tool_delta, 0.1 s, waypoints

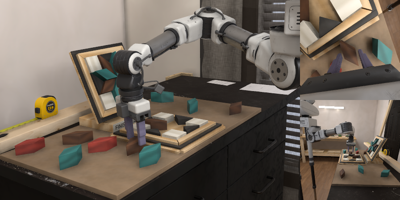R -55 404 1126, 5 100 8, 57 3 -82, 50. Base. Camera 460, -1 25 97, 100 4 0

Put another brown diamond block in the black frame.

R500500500500499500482 B500500500
